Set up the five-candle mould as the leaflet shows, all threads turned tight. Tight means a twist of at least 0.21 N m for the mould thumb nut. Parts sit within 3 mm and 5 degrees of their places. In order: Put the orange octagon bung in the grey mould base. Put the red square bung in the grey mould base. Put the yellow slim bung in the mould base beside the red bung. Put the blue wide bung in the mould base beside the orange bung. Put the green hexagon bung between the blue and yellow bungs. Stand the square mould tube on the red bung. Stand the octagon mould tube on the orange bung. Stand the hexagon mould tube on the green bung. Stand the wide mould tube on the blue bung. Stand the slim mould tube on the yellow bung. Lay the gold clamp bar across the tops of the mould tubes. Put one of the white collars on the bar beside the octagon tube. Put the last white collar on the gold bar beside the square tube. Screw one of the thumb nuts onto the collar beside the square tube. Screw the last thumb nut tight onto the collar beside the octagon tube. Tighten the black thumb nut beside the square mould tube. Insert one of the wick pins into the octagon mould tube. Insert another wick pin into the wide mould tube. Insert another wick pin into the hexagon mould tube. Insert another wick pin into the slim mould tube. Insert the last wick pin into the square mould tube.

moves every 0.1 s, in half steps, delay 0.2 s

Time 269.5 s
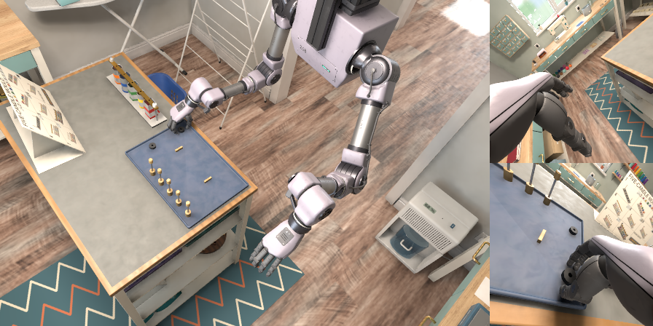C554 R460817516500600500411500455039t515520624i523574625m505574625r489540566l473537559e553770564 L543750351500600500581500559096t515512623i526395624m505394625r484394622l460398603e611744414

Rt500503500i500496500m500495500
Rt500503500i500496500m500495500
Rt500503500i500496500m500495500
Rt500499500i500496500m500500499
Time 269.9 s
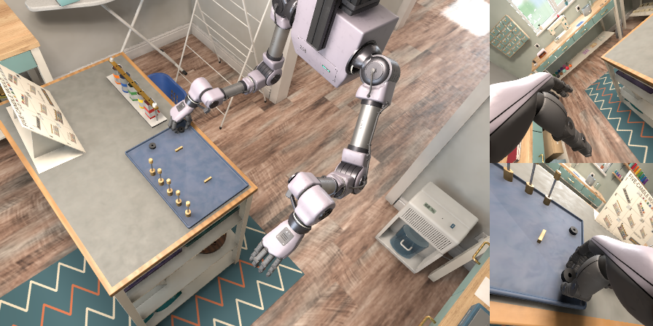C554 R460817516500600500411500455028t515525624i522569625m505567625r489540566l473537559e553770564 L543750351500600500581500559096t515512623i526395624m505394625r484394622l460398603e611744414

Rt500501500i500501500m500499499
Rt500509498i500498499m500495498r500500499l500500499
Rt501518495i500494498m500492497r500500497l500500497
Rt502519495i499491498m500490497
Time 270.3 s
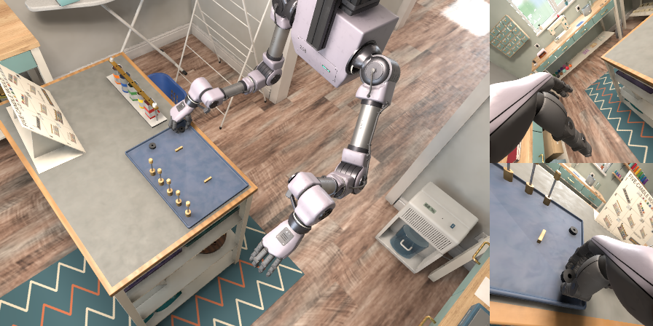C554 R460817516500600500411500455026t515524625i522566625m505565625r489540566l473537559e553770564 L543750351500600500581500559096t515512623i526395624m505394625r484394622l460398603e611744414

Rr500500497l500500498
Rr500500497l500500498
Rt501518495i499491497m500490496l500500498
Rt501519494r500500497l500500498
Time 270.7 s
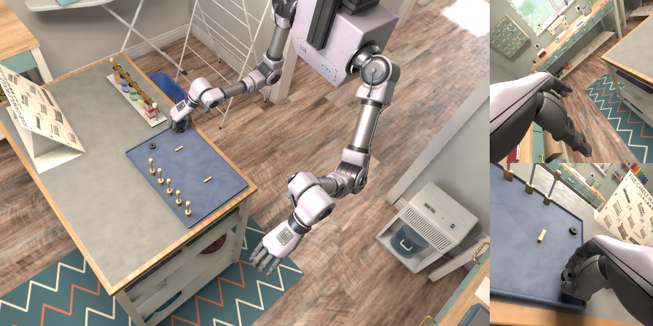C554 R460817516500600500411500455023t515527624i522566625m505564625r489540563l473538556e553770564 L543750351500600500581500559096t515512623i526395624m505394625r484394622l460398603e611744414

Rl500501498
R500496500t502520494i499491497m500490496r500501497l500501498
R500472500i499490497l500501498
R500444500
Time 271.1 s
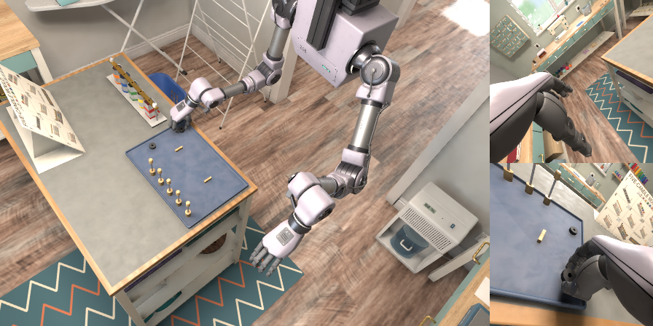C554 R460817516500600500411500455022t515527624i522565625m505564625r489540559l473538554e553770564 L543750351500600500581500559096t515512623i526395624m505394625r484394622l460398603e611744414

R498418500r500501499l500501499
R498402500500500498500
R498396500500498498500
R496404502500492498500r500501499l500501499
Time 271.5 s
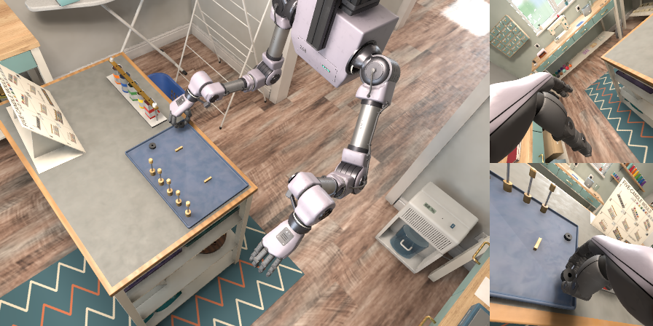C554 R460806516499600500411499455022t515527624i522565625m505564625r488541557l473539552e552770564 L543750351500600500581500559096t515512623i526395624m505394625r484394622l460398603e611744414

R488428504500482500500
R480452509500470500500
R478474511500464498500
R478486511500462500500
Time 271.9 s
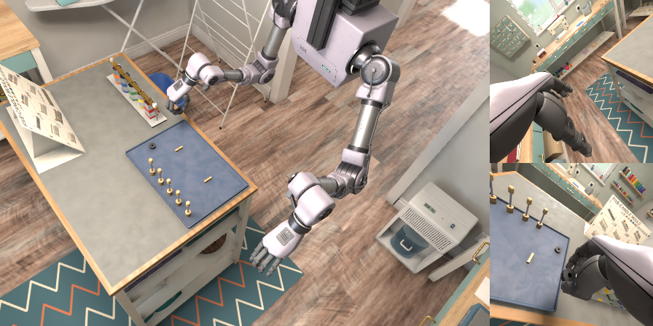C554 R458786517499600500414499449022t515527624i522565625m505564625r488543556l472540551e544769566 L543750351500600500581500559096t515512623i526395624m505394625r484394622l460398603e611744414

R478494509500464500500
R478498509500464498500
R476500511498464500500
R478500511498464500500
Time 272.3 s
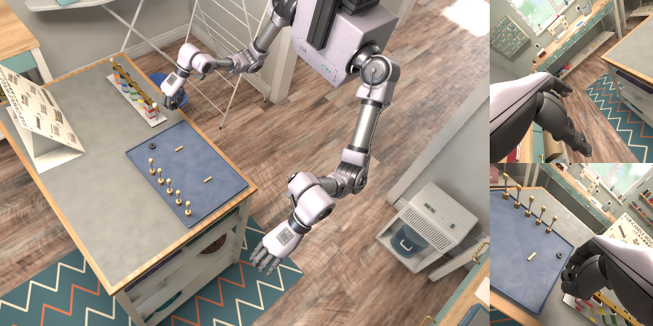C554 R454782519500600501432500427022t515527624i522565625m505564625r488543556l472540551e532764578 L543750351500600500581500559096t515512623i526395624m505394625r484394622l460398603e611744414

R478500511500464500500
R478500509500464500500
R476500509498462500500
R478500511498464500500
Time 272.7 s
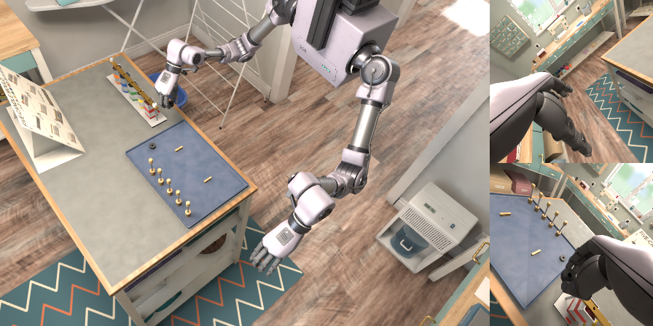C554 R449782521500600500454500411022t515527624i522565625m505564625r488543556l472540551e522758586 L543750351500600500581500559096t515512623i526395624m505394625r484394622l460398603e611744414

R478500511500464500500
R478500509500464500500
R476500509500464500500
R478498511500464500500
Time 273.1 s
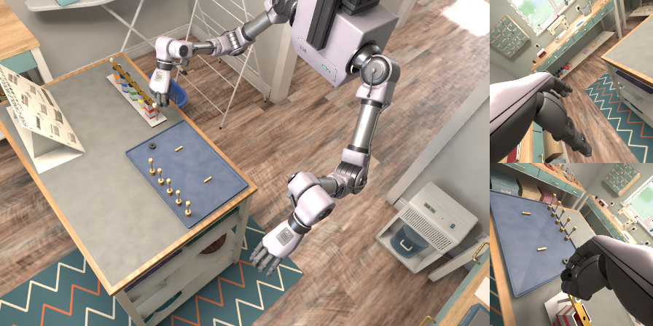C554 R444782523500600500481500402022t515527624i522565625m505564625r488543556l472540551e513753588 L543750351500600500581500559096t515512623i526395624m505394625r484394622l460398603e611744414

R478498511500464500500m500489495
R478500509500464500500
R478500509500464500500
R478500509502464500500
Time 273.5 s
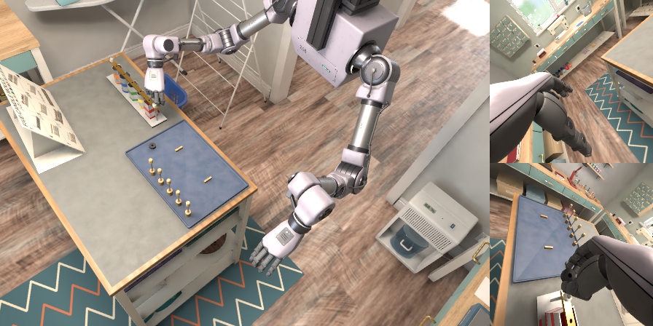C554 R439782525500600500509500400022t515527624i522565625m505564625r488543556l472540551e505748584 L543750351500600500581500559096t515512623i526395624m505394625r484394622l460398603e611744414

R478500509502462500500
R478502509500464500500
R480506509500470500500
R484508507502476500500
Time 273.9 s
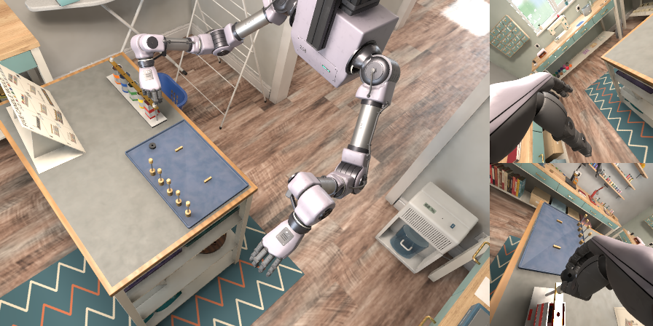C554 R434782527500600500536500407022t515527624i522565625m505564625r488543556l472540551e498743574 L543750351500600500581500559096t515512623i526395624m505394625r484394622l460398603e611744414

R494510502502486500500
R498510502
hold
hold
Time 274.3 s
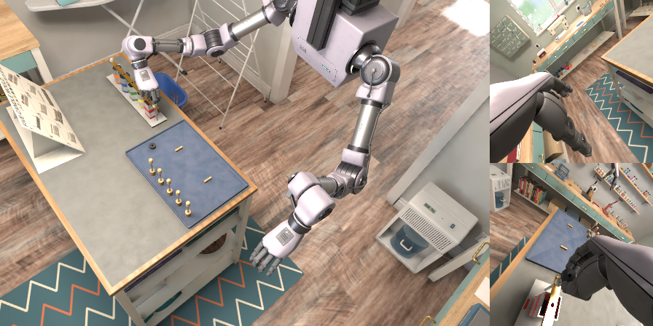C554 R431784529500600500553500415022t515527624i522565625m505564625r488543556l472540551e493739567 L543750351500600500581500559096t515512623i526395624m505394625r484394622l460398603e611744414

R500500498
hold
hold
hold
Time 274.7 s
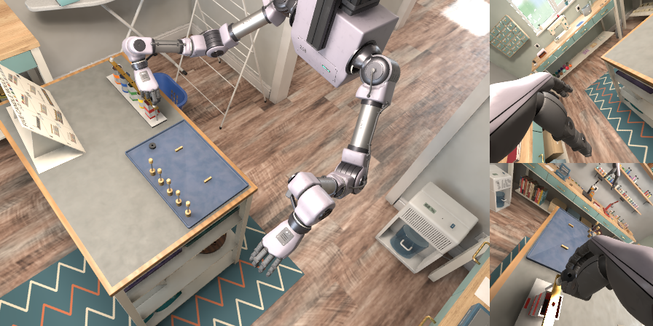C554 R431784529500600500553500415022t515527624i522565625m505564625r488543556l472540551e493739567 L543750351500600500581500559096t515512623i526395624m505394625r484394622l460398603e611744414

R500504500
R500508500498500502500
R500512500
R500514500
R500514500
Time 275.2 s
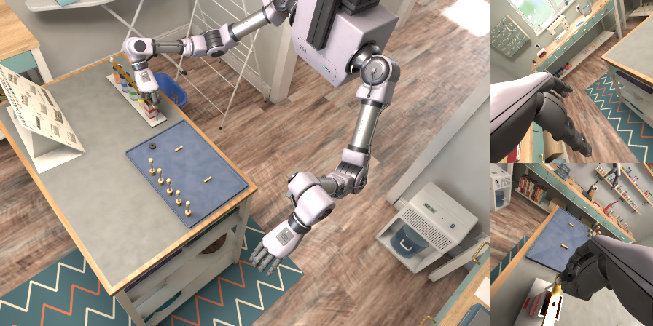C554 R431786529499600499553500415022t515527624i522565625m505564625r488543556l472540551e493739567 L543750351500600500581500559096t515512623i526395624m505394625r484394622l460398603e611744414

R498512500
R498508500
hold
hold
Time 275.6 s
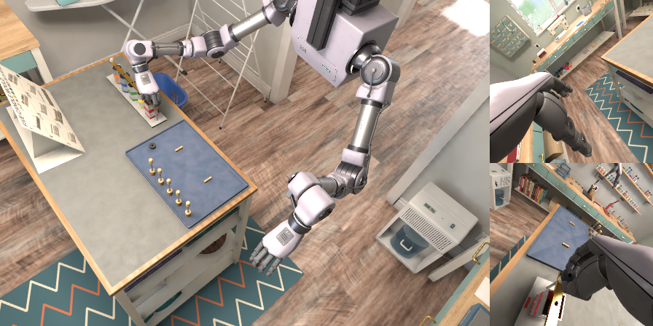C554 R431788529499600499553500415022t516527624i522565625m505564625r488543556l472540551e493739566 L543750351500600500581500559096t515512623i526395624m505394625r484394622l460398603e611744414

R500502500500526500500t501518495i499492498m500490496
R500502500500556500500t501516495m500491496
R500504502500582500500t500515496i500493499
R500504500500598500500m500492497
R500504500500606500500t500514496
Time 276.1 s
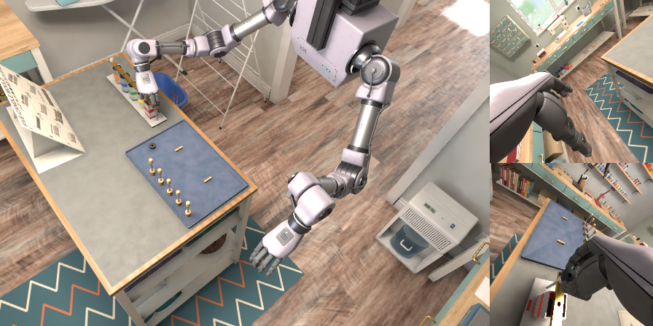C554 R431788529499600500534500406022t516527624i522565625m505564625r488543556l472540551e497743572 L543750351500600500581500559096t515512623i526395624m505394625r484394622l460398603e611744414

R500504500498604500500i500494498
R500504500498604502500
R500504500500604502500m500493497
R500502500500606500500
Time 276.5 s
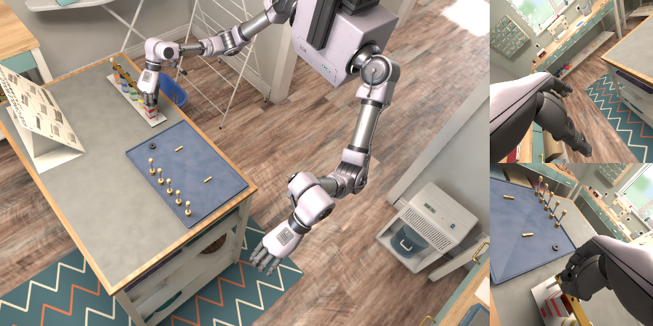C554 R431788528500600501460501408023t515526624i522565625m505563625r488543556l472540551e510752585 L543750351500600500581500559096t515512623i526395624m505394625r484394622l460398603e611744414

R500502500500604500500
R500504500500606502500
R500504500502608502500
R500502500502606500500
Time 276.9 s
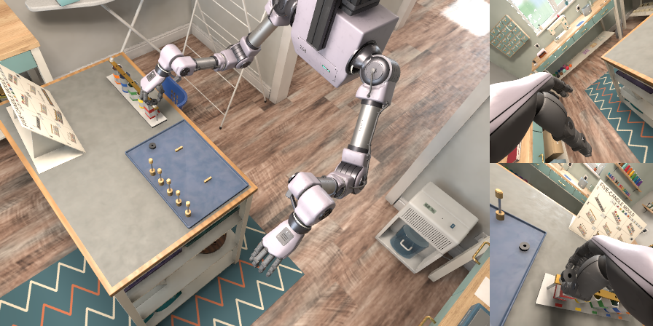C554 R431789528501600500407501462023t515526624i522565625m505563624r488543556l472540551e522761575 L543750351500600500581500559096t515512623i526395624m505394625r484394622l460398603e611744414

R500502500502606500500
R500502500502606500500t502514497i500496499m500493498
R500502500502608500500
R500502500502604500500t503515497
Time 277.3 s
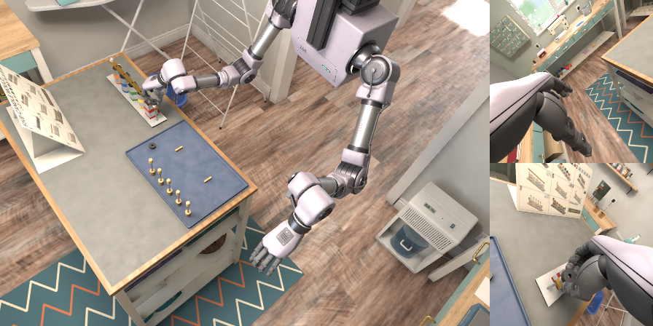C554 R431789529500600499413501549023t514526624i522565625m505564624r488543556l472540551e523760549 L543750351500600500581500559096t515512623i526395624m505394625r484394622l460398603e611744414

R500502500502602500500t502511497i500497499m500494498
R500502502502590500500t501504499i500499500m500498499
R500502500500568500500t500499500i500501500m500500499
R500502500500536498500m500501500
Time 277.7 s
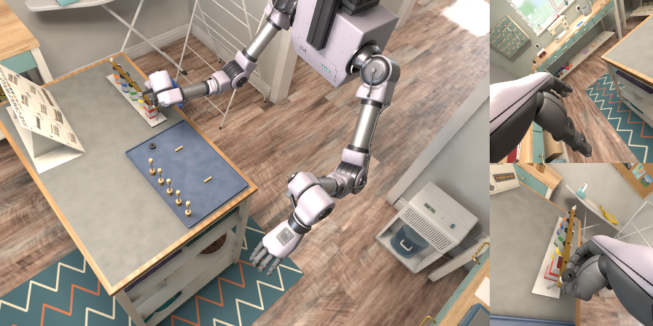C554 R431789529500600499464500593023t514526624i522565625m505564625r488543556l472540551e514753538 L543750351500600500581500559096t515512623i526395624m505394625r484394622l460398603e611744414

R502502500500506498500t500499500i500501500
R502502500500474500500t500499500i500501500
R502502500500448500500t500496500i500503500m500502500
R502500500500424500500i500503500m500503500
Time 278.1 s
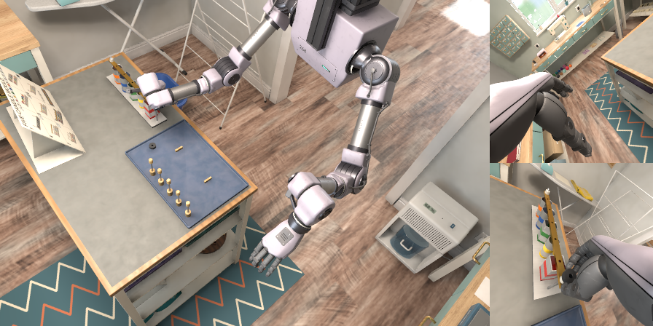C554 R431789529500600500493500600026t514525624i522566625m505566625r488543556l472540551e508747534 L543750351500600500581500559096t515512623i526395624m505394625r484394622l460398603e611744414

R500500500500404502500t500498500m500503500
R502500500500396502500i500502500m500504500r500498505l500499504
R502498502500392502500t501500500i500502500r500499505l501497505
R500498502498392500500r500499505l501498506
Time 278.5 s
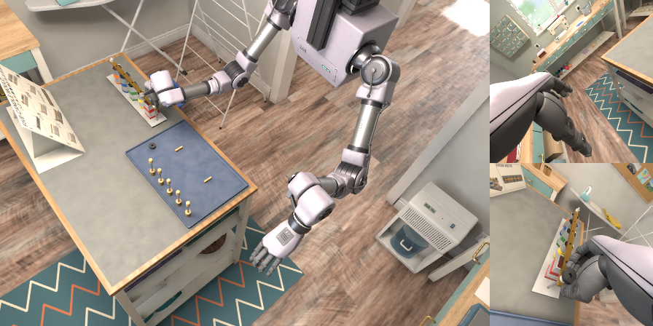C554 R431789528501600500442501581033t514521624i522569625m505569625r488543556l472540551e518757542 L543750351500600500581500559096t515512623i526395624m505394625r484394622l460398603e611744414

R500498500498394500500r500499505l500499505
R500498500498394502500r500499505
R500500500498394500500i500501500l500500502
R500500502498392500500
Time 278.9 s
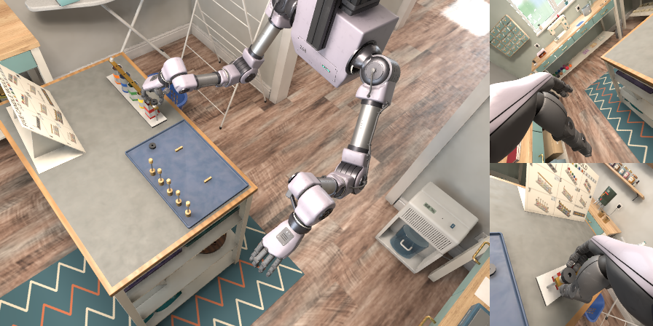C554 R431789529501600500401501513035t515521624i523571625m505572625r489541562l473538557e526763560 L543750351500600500581500559096t515512623i526395624m505394625r484394622l460398603e611744414

R500498500498392500500
R500498502498394498500
R498498502498392498500
R498498502498394498500
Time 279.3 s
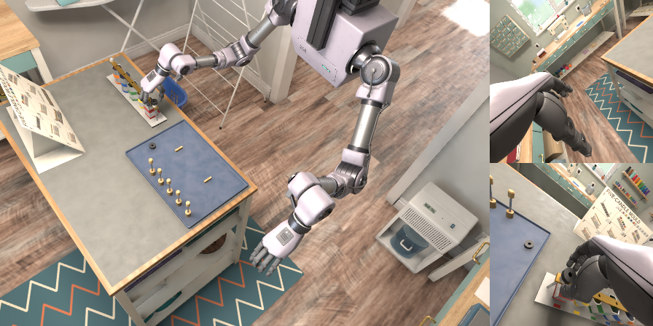C554 R431789529500600501422500437035t515521624i523572625m505572625r489540566l473538559e519758581 L543750351500600500581500559096t515512623i526395624m505394625r484394622l460398603e611744414

R498498502498392498500
R498498502498394498500
R498498500500396498500t500501500m500499500
R498496498500410498500t500505500i500497500m500496500
